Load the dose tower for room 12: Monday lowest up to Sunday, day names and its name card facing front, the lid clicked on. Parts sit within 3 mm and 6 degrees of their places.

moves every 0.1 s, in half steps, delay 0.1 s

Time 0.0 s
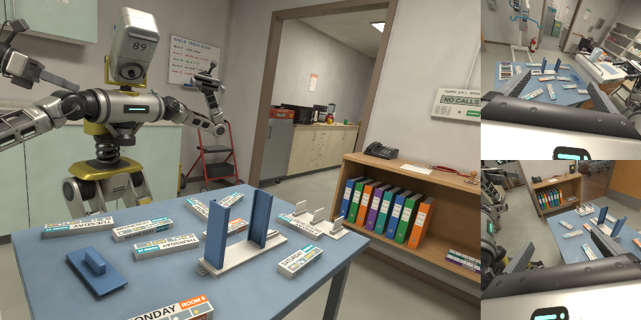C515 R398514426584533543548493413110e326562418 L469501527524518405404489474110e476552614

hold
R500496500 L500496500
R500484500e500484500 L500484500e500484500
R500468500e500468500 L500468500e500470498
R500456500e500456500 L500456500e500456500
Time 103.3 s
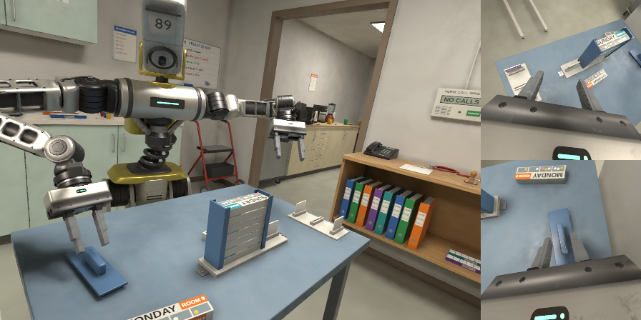C515 R436589369549577459436500423036e340527400 L545547449508572431401500488066e543517558

R505516493500498500500
R511526491e515506489
R513532489500498500500e519508486
R511526489
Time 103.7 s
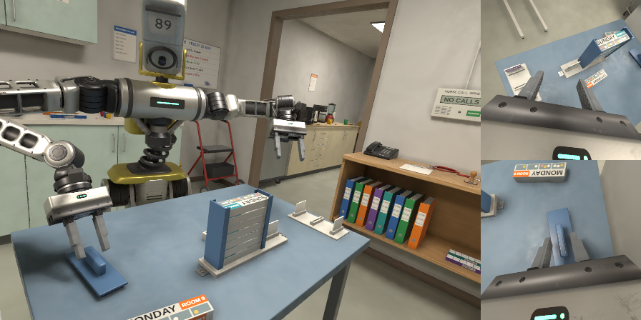C515 R438593368550577459436500423036e343529398 L545547449508572431401500488066e543517558

R505518493
R502510498
hold
hold
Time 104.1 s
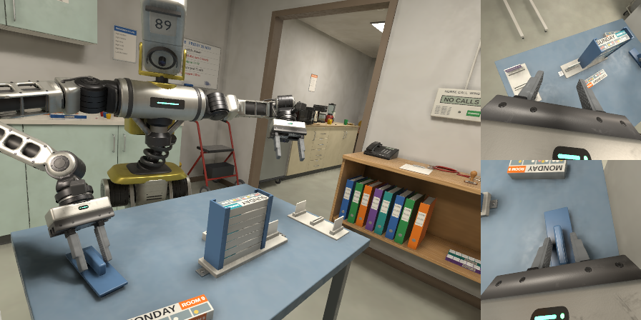C515 R439597366550577459437500423036e345530397 L545547449508572431401500488066e543517558

R500500502500500500464
hold
hold
hold
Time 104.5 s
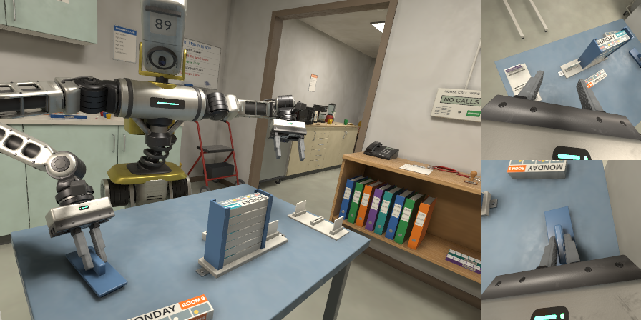C515 R439597367550577459437500423014e345530397 L545547449508572431401500488066e543517558

hold
hold
hold
hold
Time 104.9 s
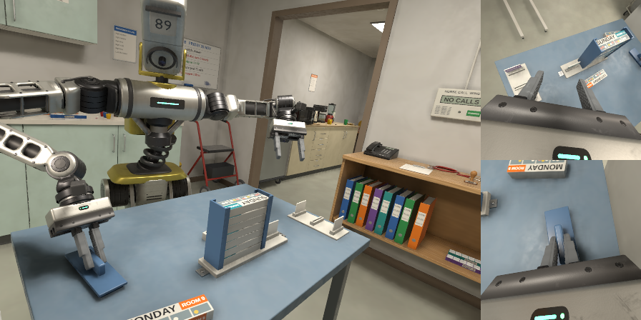C515 R439597367550577459437500423013e345530397 L545547449508572431401500488066e543517558

hold
hold
R500486500
R500468500
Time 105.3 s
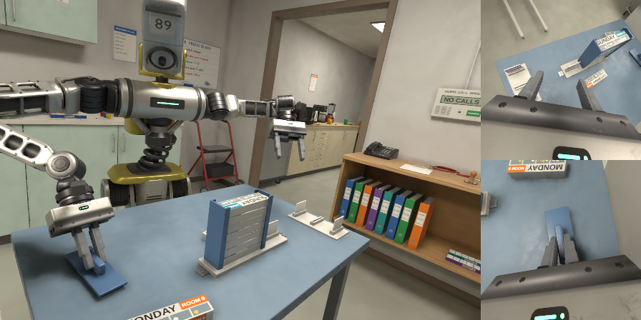C515 R439596367550577459437500423013e344530398 L545547449508572431401500488066e543517558

R500440498
R502414500
R504398502500496500500
R513392505500492500500
